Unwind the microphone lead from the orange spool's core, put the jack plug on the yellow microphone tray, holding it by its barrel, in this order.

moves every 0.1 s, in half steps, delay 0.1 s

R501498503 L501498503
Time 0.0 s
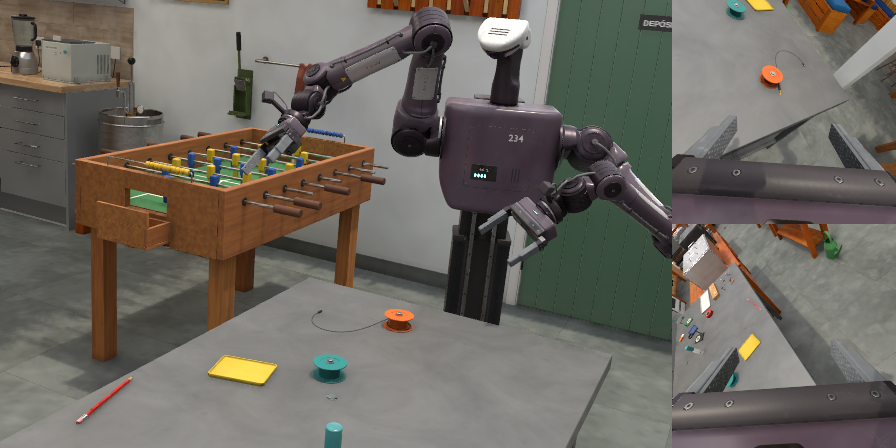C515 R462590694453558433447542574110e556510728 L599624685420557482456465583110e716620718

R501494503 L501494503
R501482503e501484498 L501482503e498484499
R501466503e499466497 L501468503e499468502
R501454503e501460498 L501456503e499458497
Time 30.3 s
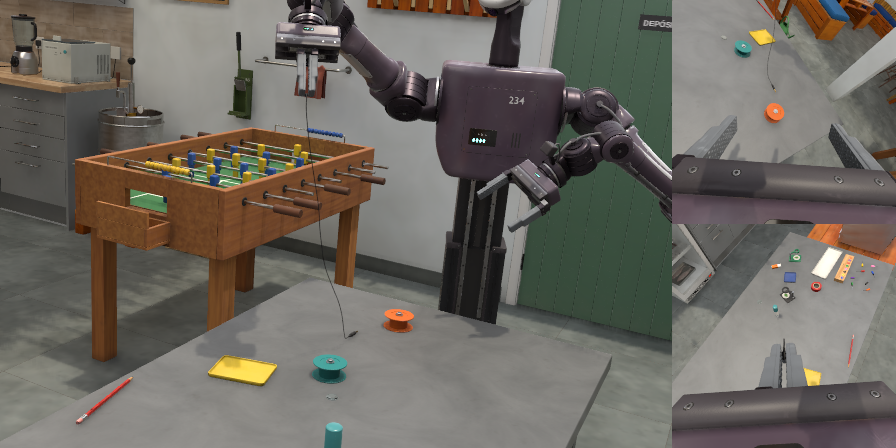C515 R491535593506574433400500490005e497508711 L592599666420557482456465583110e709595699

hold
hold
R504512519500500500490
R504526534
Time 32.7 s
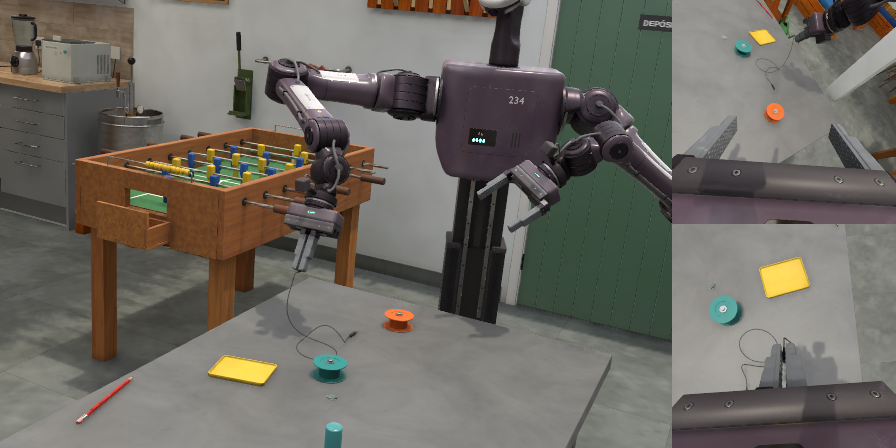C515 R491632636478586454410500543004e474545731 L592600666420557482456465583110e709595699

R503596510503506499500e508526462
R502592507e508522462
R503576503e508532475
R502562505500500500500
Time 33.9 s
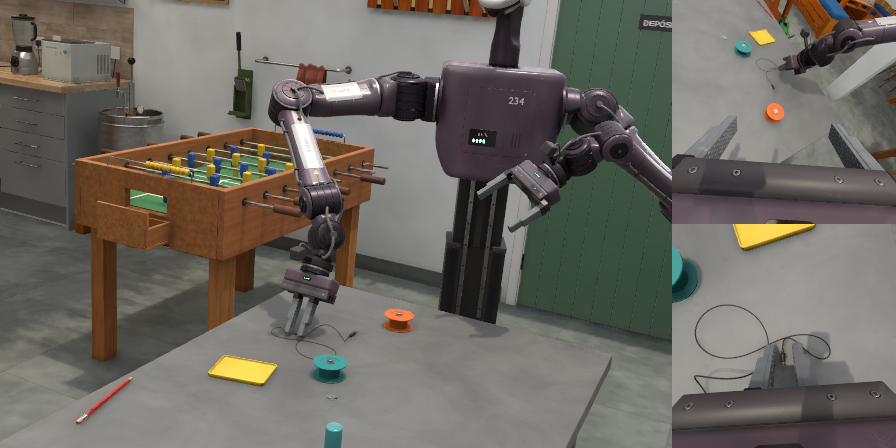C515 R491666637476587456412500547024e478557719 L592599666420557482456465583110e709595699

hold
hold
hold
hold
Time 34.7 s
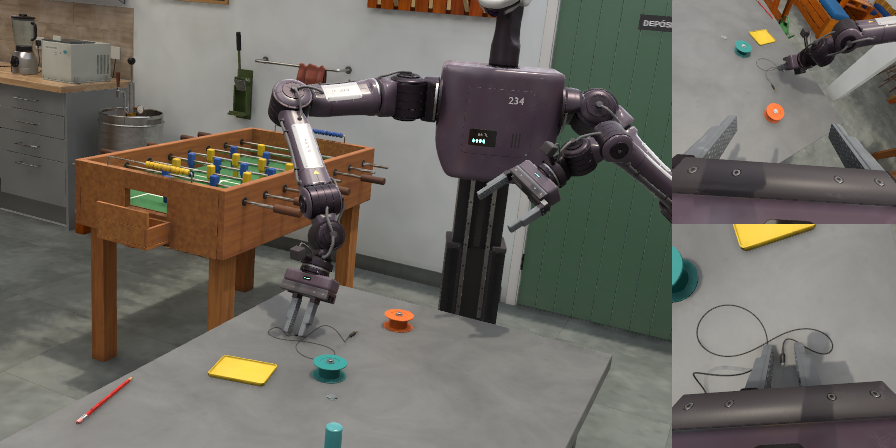C515 R491666637476587456412500547024e478557719 L592599666420557482456465583110e709595699

hold
hold
hold
hold
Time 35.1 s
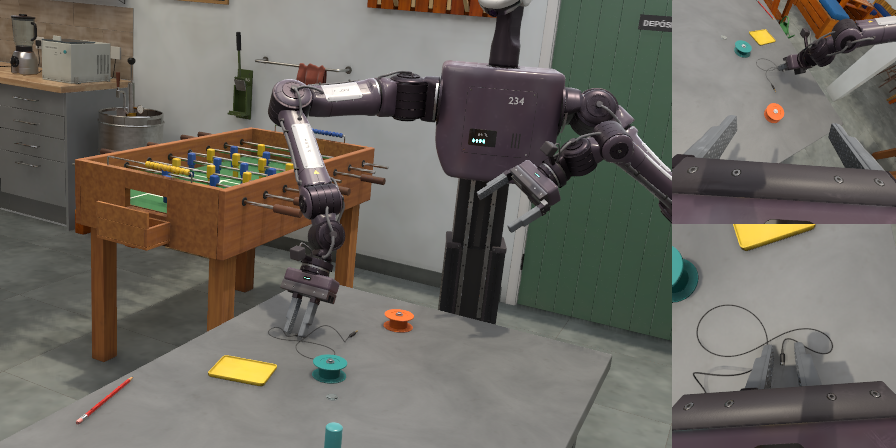C515 R491666637476587456412500547024e478557719 L592599666420557482456465583110e709595699

hold
hold
hold
hold
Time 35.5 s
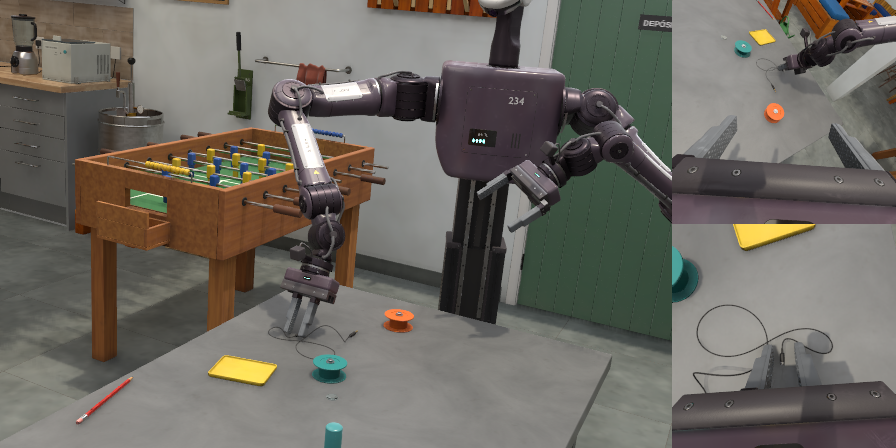C515 R491666637476587456412500547024e478557719 L592599666420557482456465583110e709595699

hold
hold
hold
hold
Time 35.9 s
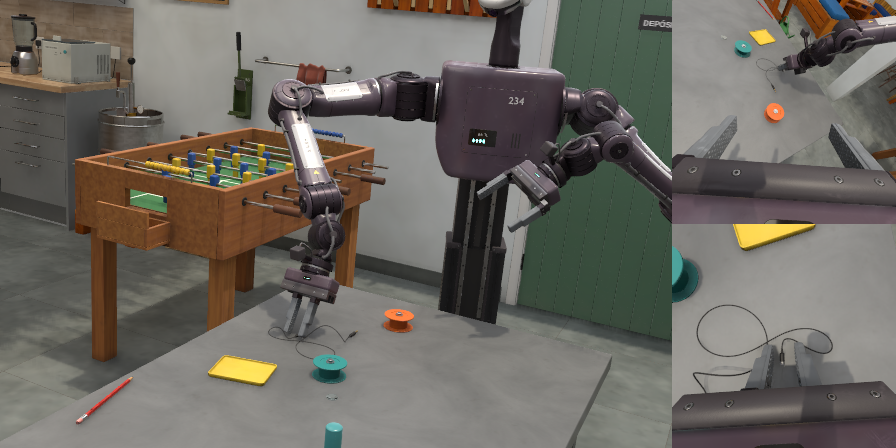C515 R491666637476587456412500547024e478557719 L592599666420557482456465583110e709595699

hold
hold
hold
hold
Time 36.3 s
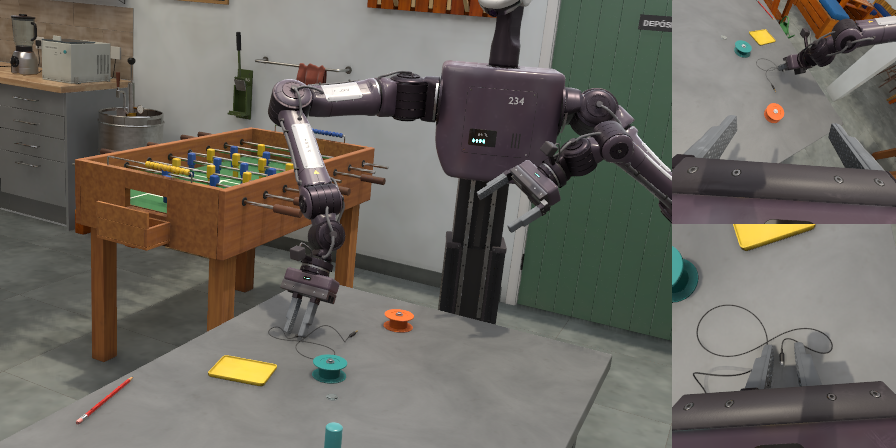C515 R491666637476587456412500547024e478557719 L592599666420557482456465583110e709595699

hold
hold
hold
hold
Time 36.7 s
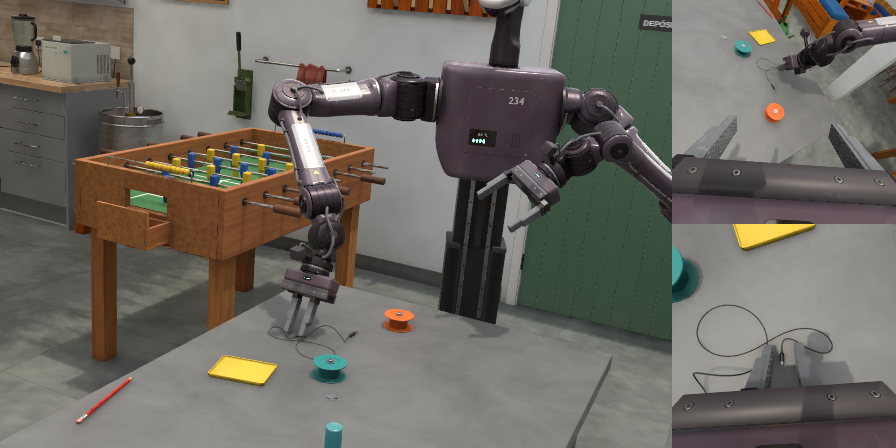C515 R491666637476587456412500547024e478557719 L592599666420557482456465583110e709595699

R504482501
R509464504
R521446506497500501500
R537438510
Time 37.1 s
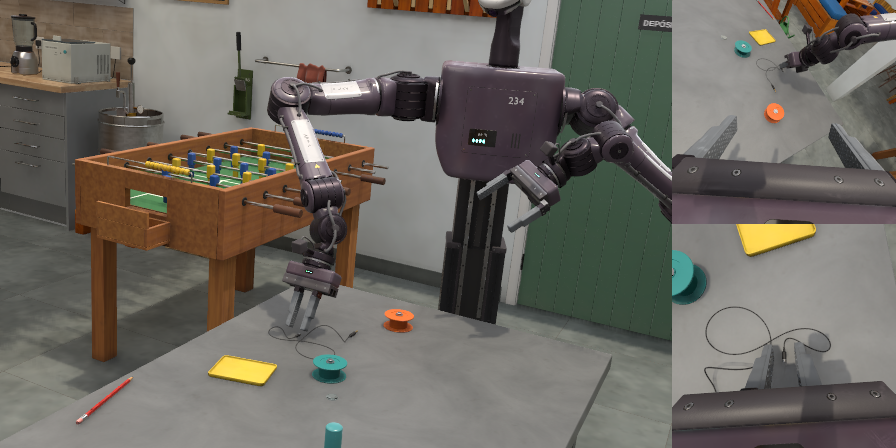C515 R492661637476587456412500547024e477555721 L592600666420557482456465583110e709595699

R556440515
R572452519500498500500
R584466522
R586484523499498502500e519496456
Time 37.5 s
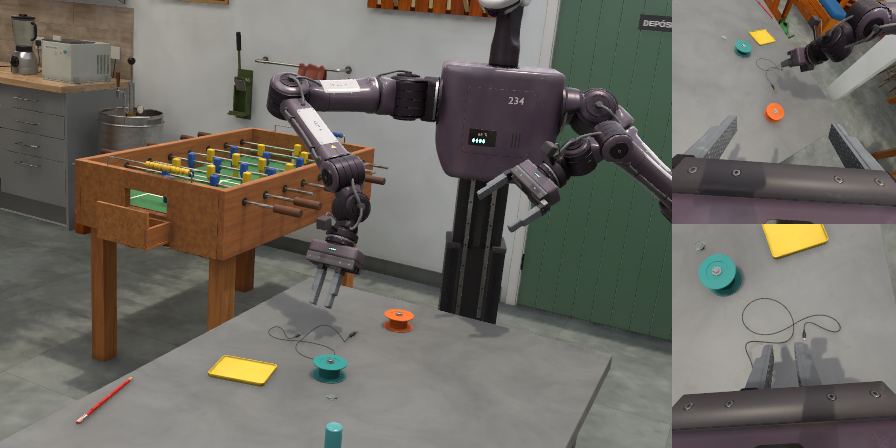C515 R505649641477586455411500546024e476553723 L592599666420557482456465583110e709595699

R577504522e521500446
R564520516
R541526512498500499500
R517522507
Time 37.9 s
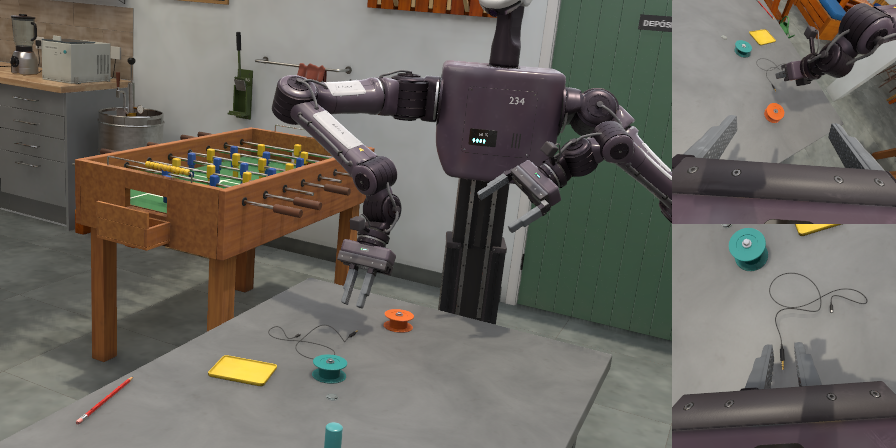C515 R521651645476586454411500545024e480553713 L592600666420557482456465583110e709595699

R504514506
hold
hold
hold
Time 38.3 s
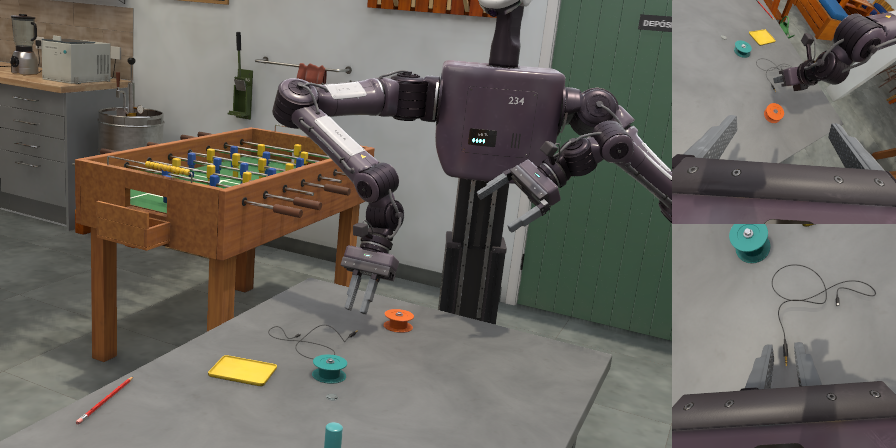C515 R522654645477585453411500545024e481555712 L592599666420557482456465583110e709595699

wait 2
R500498500
R498498499
R500498500
hold
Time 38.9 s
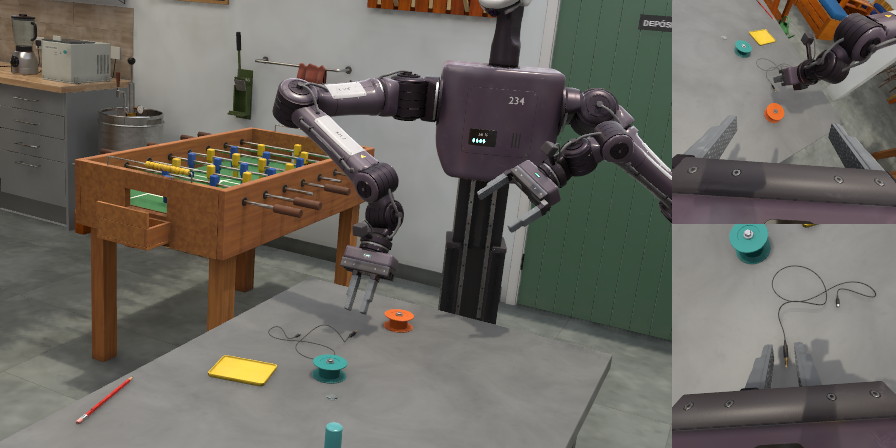C515 R522653645477585453411500545024e481555712 L592599666420557482456465583110e709595699

hold
R500512500502500501496
R499526497
R499536497500502500500
R500538496500502500500
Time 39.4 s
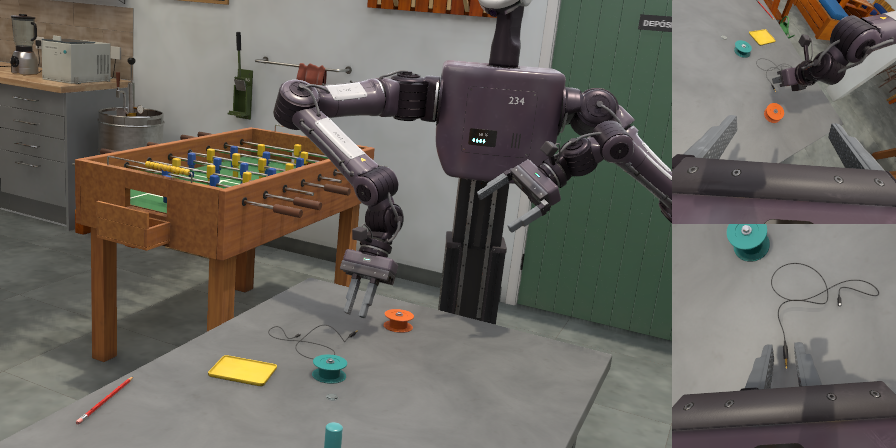C515 R521656644476586454411500545024e482556711 L592599666420557482456465583110e709595699

R497532497
R499524497
R500518500
R500512500
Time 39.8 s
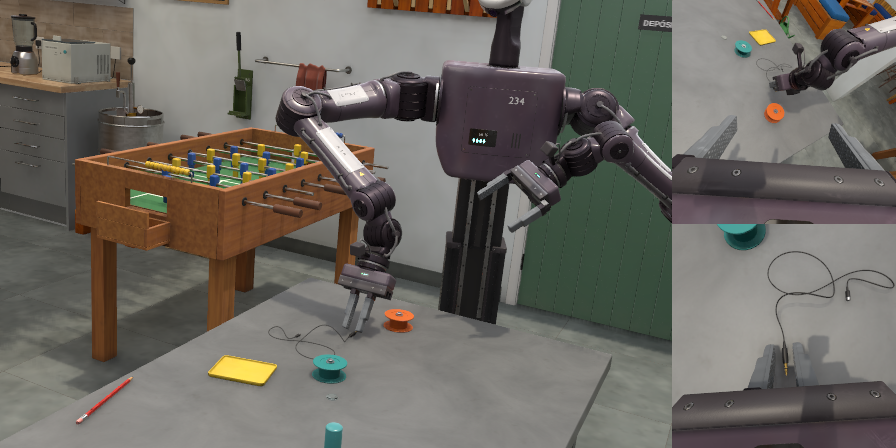C515 R521664643476586455411500546020e483559708 L592599666420557482456465583110e709595699

R500506500
hold
hold
R501498503500500500496
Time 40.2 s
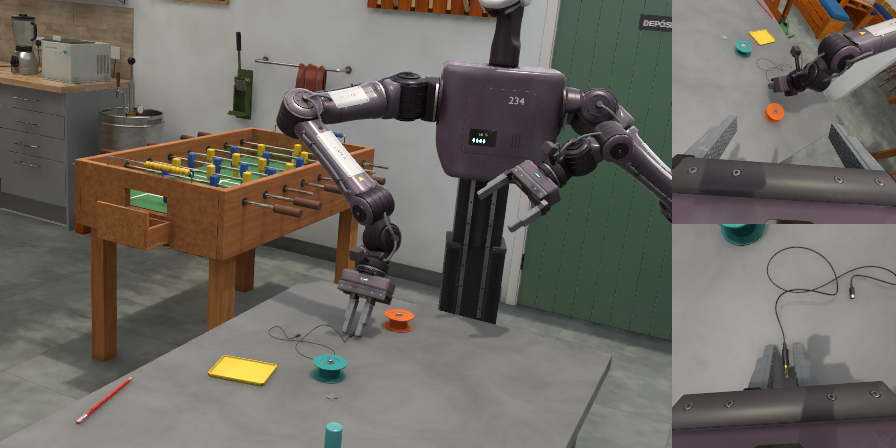C515 R521666643476586454411500546020e484560708 L592599666420557482456465583110e709595699

hold
hold
R499498502500500500496
hold
R502498501500500500497
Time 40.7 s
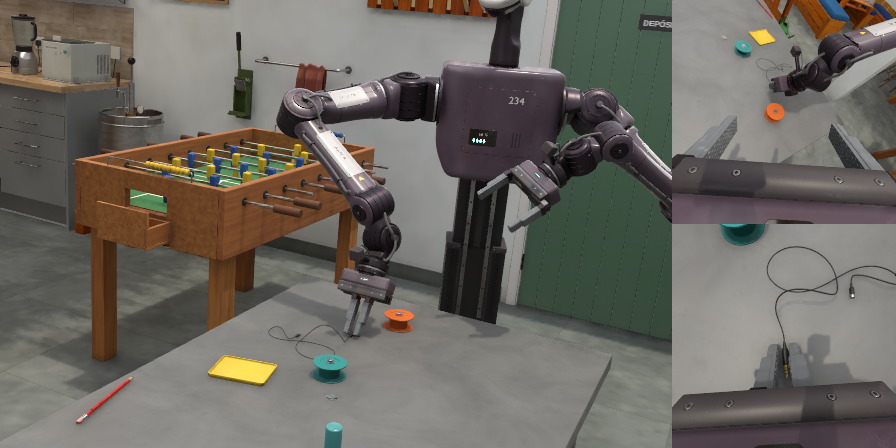C515 R521666643476586455411500546012e484560708 L592599666420557482456465583110e709595699

R502498501
R501498503500500500497
hold
hold
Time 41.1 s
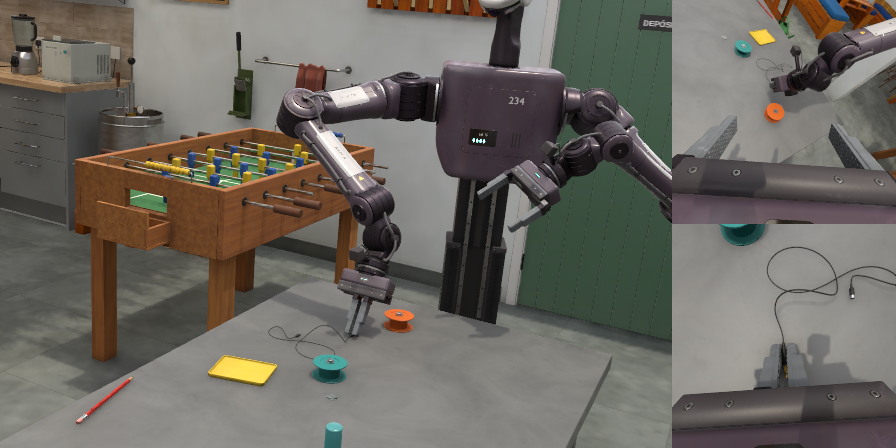C515 R521666643476586455411500546006e484560708 L592600666420557482456465583110e709595699

hold
hold
R498478499
R492456493
R475440477e491470512
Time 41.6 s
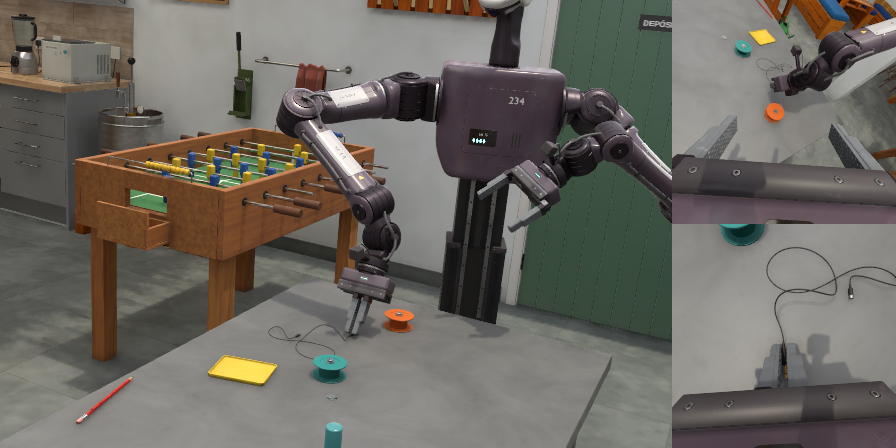C515 R521664643476586455411500546006e483559708 L592600666420557482456465583110e709595699

R457434462e491464512
R440442444499500502500
R431458435497500501500
R424472430
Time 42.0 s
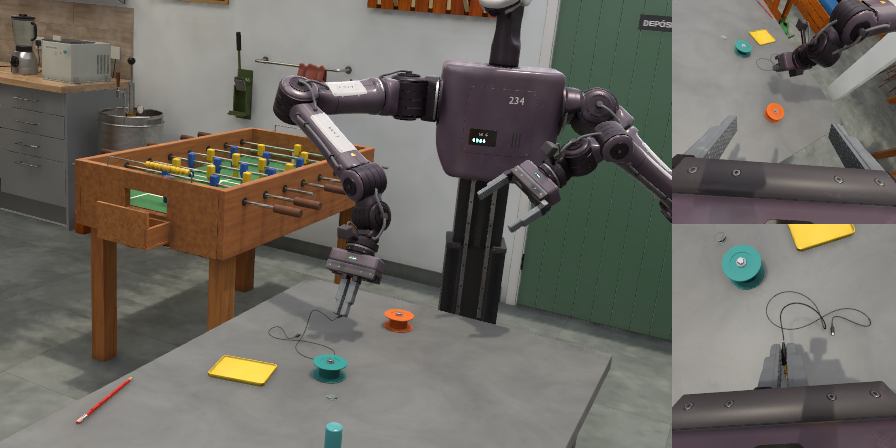C515 R512651634476586454411499546006e481553712 L592600666420557482456465583110e709595699

R422482429
R425490428497500501500
R423498427
R425504428
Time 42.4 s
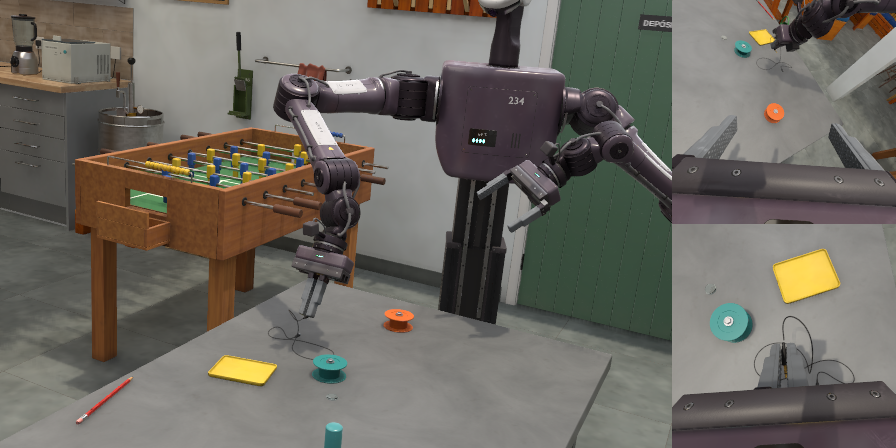C515 R494647618476585454411500546006e482552710 L592599666420557482456465583110e709595699

R426510430497500501500
R429516434e540518447
R437520441
R455516457497500501500
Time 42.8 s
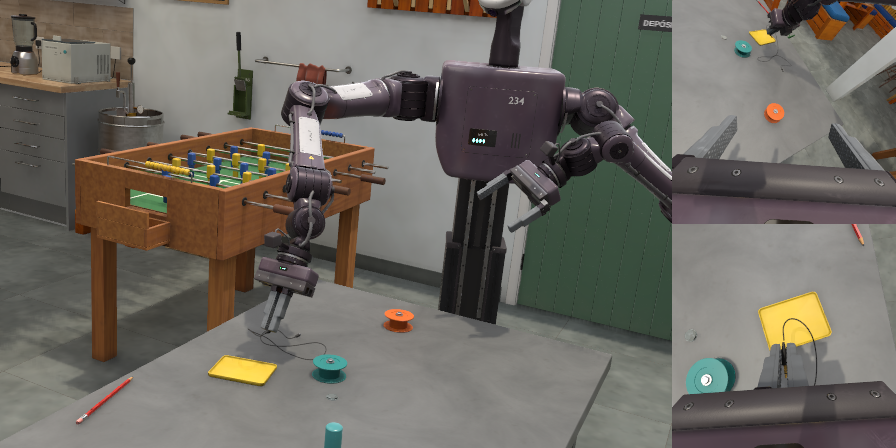C515 R477650602475585453411500546006e488555701 L592599666420557482456465583110e709595699

R473514476
R487506490
R498500499
R503498503499500502500
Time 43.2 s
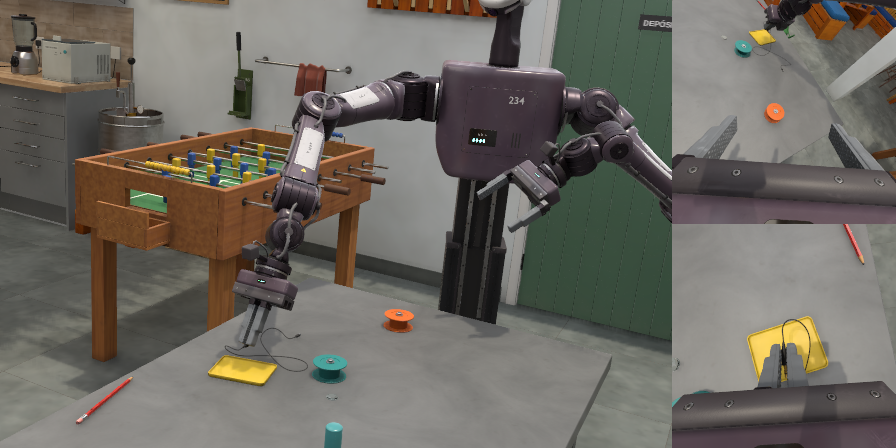C515 R470653594475584452411500546006e494559695 L592600666420557482456465583110e709595700

R503498503
hold
R501500503
R500516500
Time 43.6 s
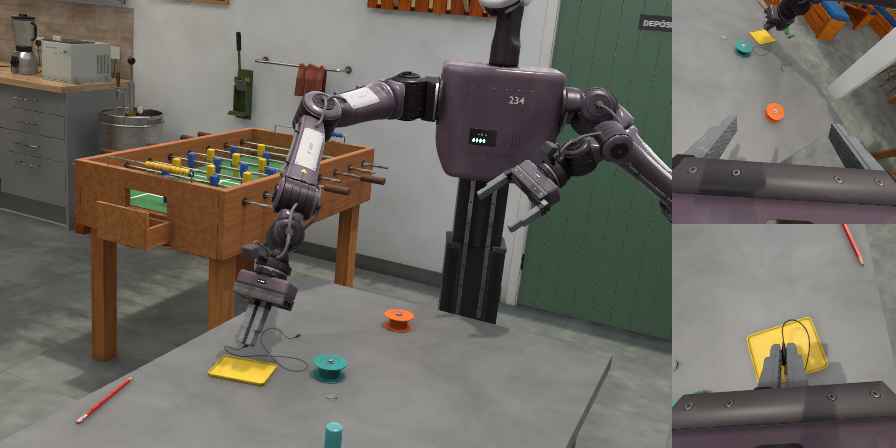C515 R470653594475584452411500546006e494559695 L592600666420557482456465583110e709595700

R498532499
R499538497
R499536497
R501528498
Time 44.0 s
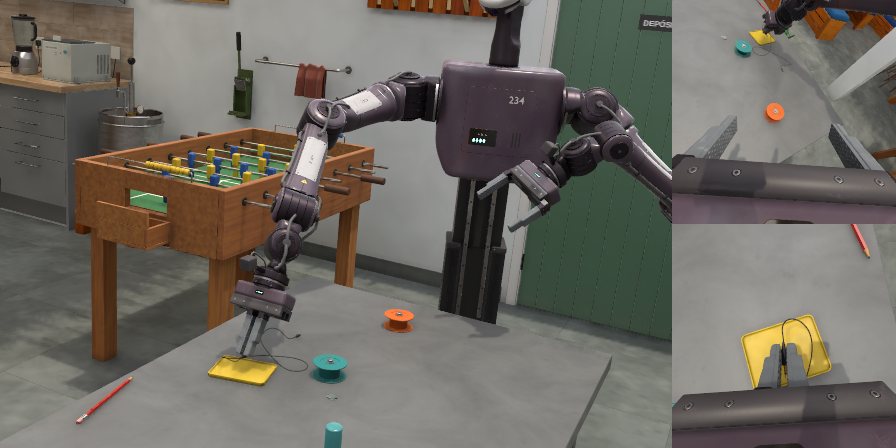C515 R469660593475584452411500546006e498564692 L592599666420557482456465583110e709595700

R500516500
R501506503
hold
hold
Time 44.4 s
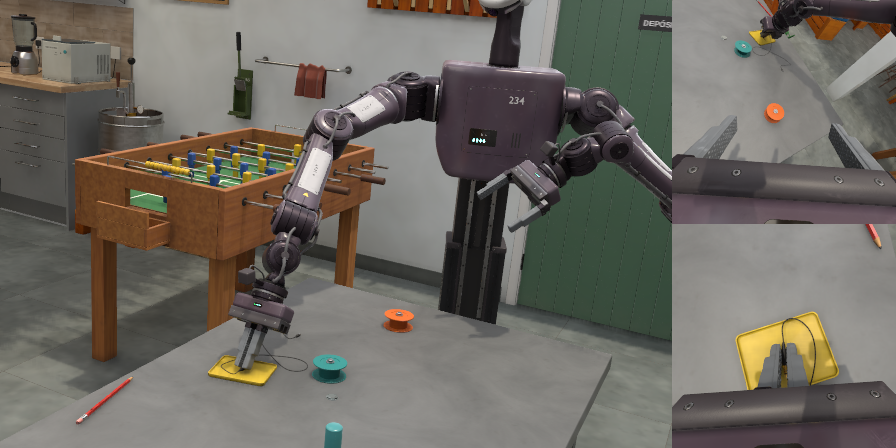C515 R469665593475584452411500546006e501568691 L592599666420557482456465583110e709595700

hold
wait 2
R502496505
hold
hold
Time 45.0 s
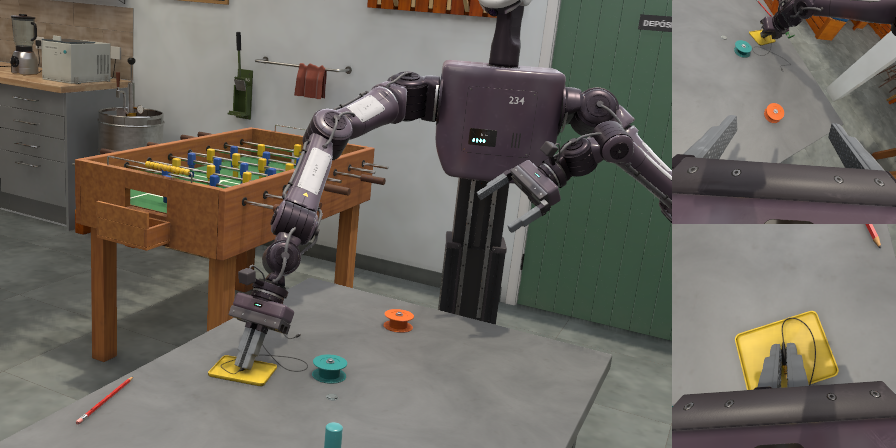C515 R469665593475584452411500546006e501568691 L592600666420557482456465583110e709595700

hold
R503498503500500500522
hold
hold
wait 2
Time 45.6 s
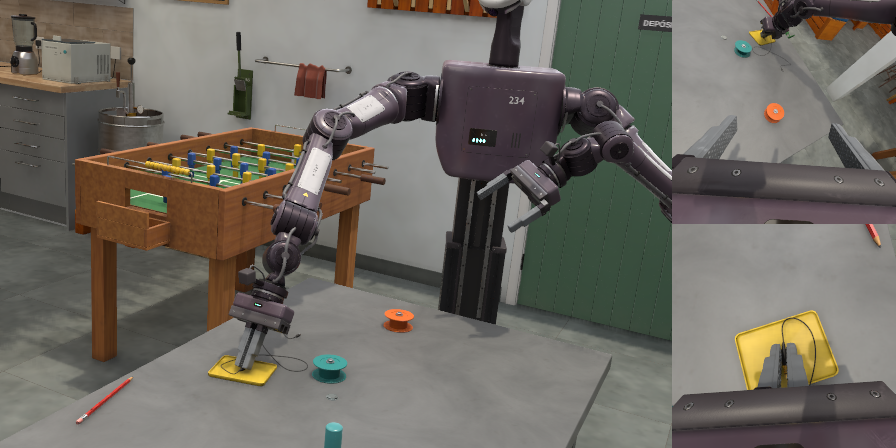C515 R469665593475584452411500546007e501568691 L592599666420557482456465583110e709595700

hold
hold
hold
R500492504
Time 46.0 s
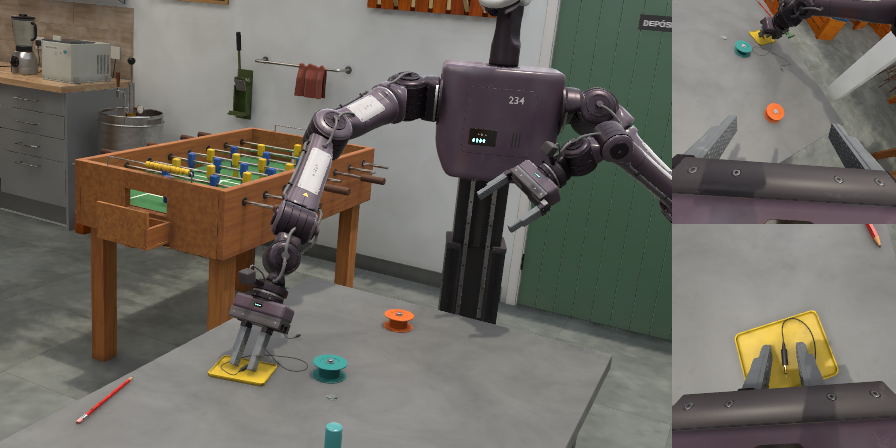C515 R469665593475584452411500546028e501568691 L592599666420557482456465583110e709595700

R502478505
R505460508499500502513
R513438522
R518424537500500500540
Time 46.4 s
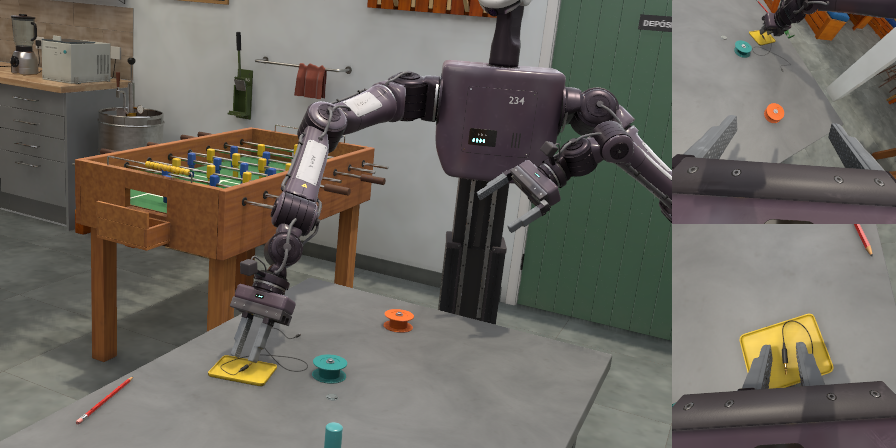C515 R469659594474584452411499546028e498564692 L592600666420557482456465583110e709595700

R525420551501500498540
R532426560501500498538
R534438562e464460553
R532450560
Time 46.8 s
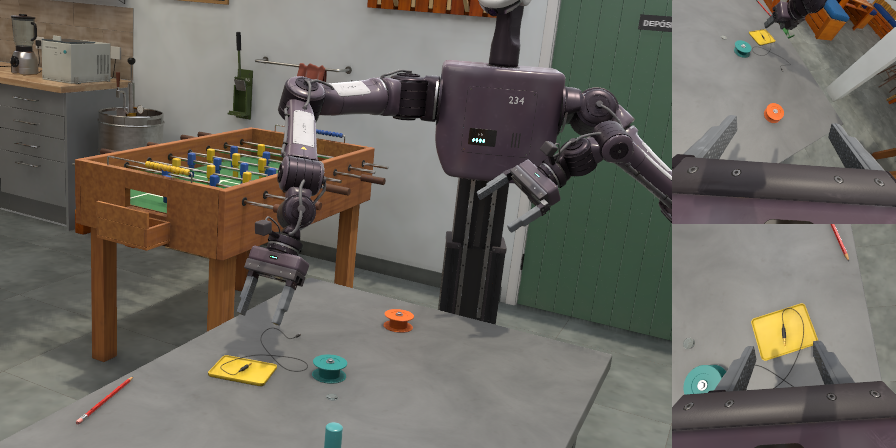C515 R475642605475584451411500546068e485553705 L592599666420557482456465583110e709595700

R525464546
R516478530
R509490516
hold
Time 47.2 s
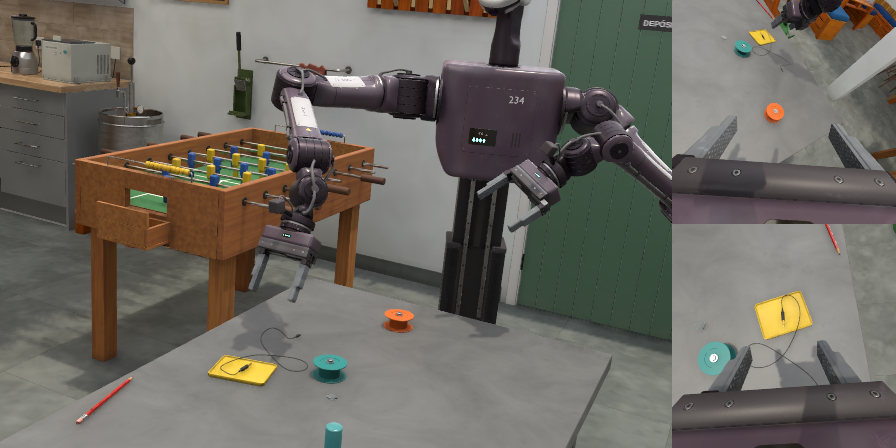C515 R479636614475584452411500546077e480548715 L592599666420557482456465583110e709595700

hold
hold
hold
hold
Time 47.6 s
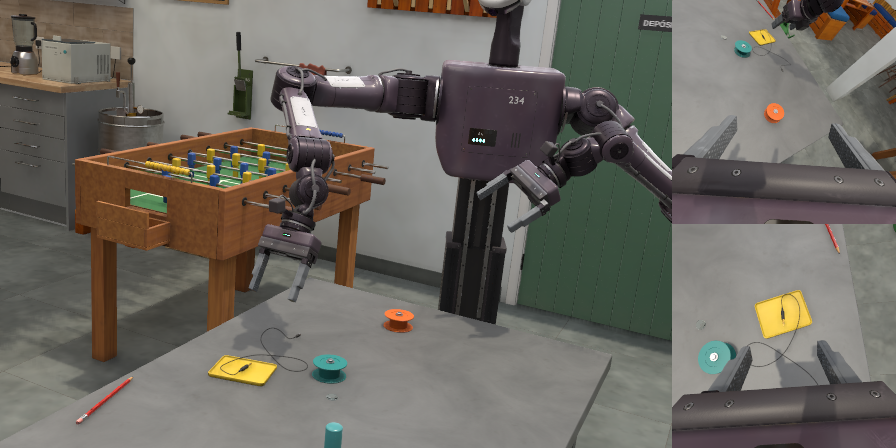C515 R479636614475584452411500546077e479548715 L592599666420557482456465583110e709595700

hold
hold
hold
hold
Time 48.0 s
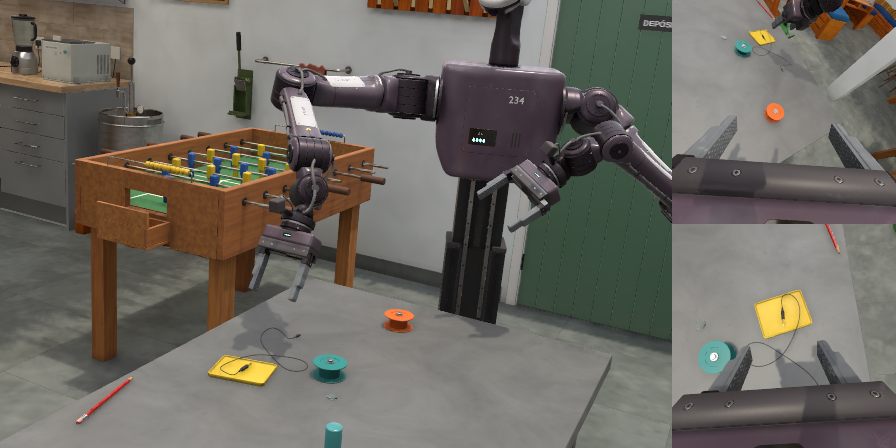C515 R479636614475584452411500546077e479548715 L592599666420557482456465583110e709595700

hold
hold
hold
hold
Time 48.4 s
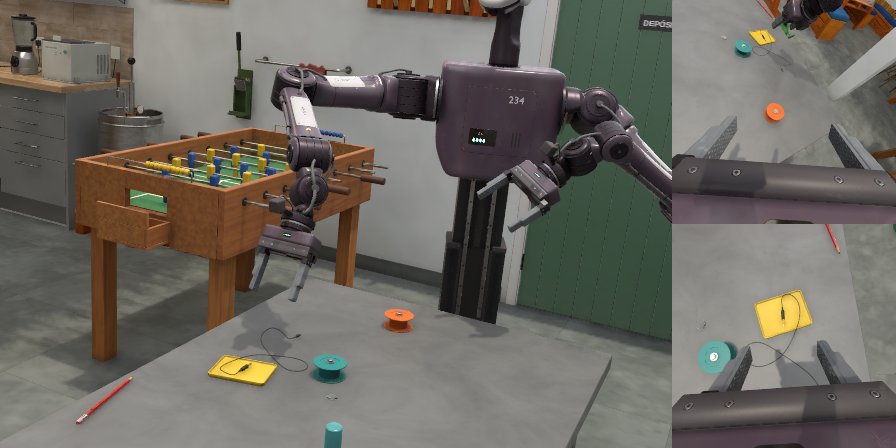C515 R479636614475584452411500546077e479548715 L592599666420557482456465583110e709595700

hold
hold
hold
hold
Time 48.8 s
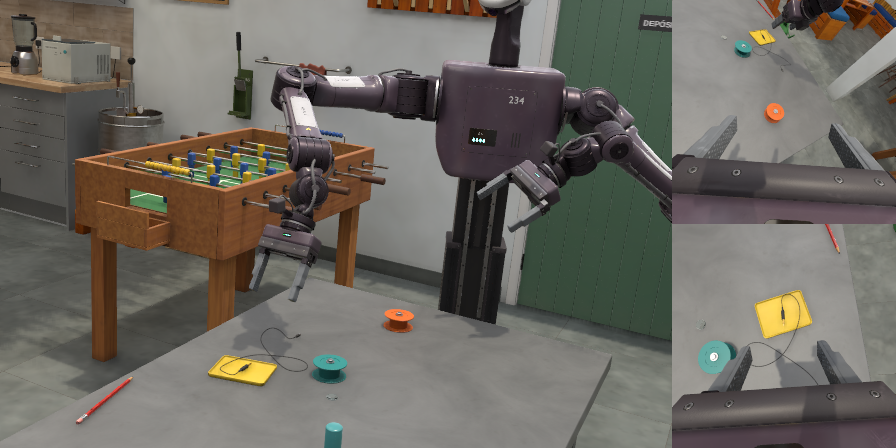C515 R479636614475584452411500546077e479548715 L592599666420557482456465583110e709595700

hold
hold
hold
hold
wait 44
done
